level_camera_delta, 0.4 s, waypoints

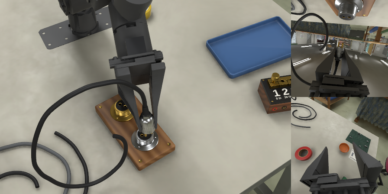R -619 564 221, 75 47 -48, -32 -37 -87, 75. L -8 585 387, 18 37 -91, 98 -3 18, 23. Camera 696, -1 80 60, 100 2 0

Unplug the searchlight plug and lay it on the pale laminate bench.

R500500500 L509491525517474535490
